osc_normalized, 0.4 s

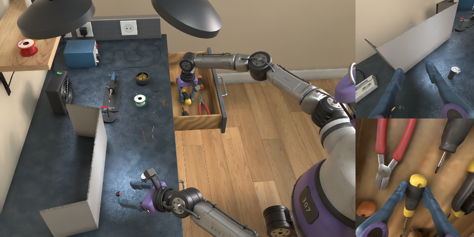R 523 -658 19, 3 6 -100, 98 19 4, 31. L 756 9 254, 77 -45 -45, -51 -86 0, 50. Camera 648 553 1127, -5 -70 -72, -100 7 0

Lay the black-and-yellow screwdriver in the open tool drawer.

[-0.004, 0.000, 0.008, 0.000, 0.000, 0.000, 0.08, 0.005, 0.002, -0.003, 0.000, 0.000, 0.000, 0.00]
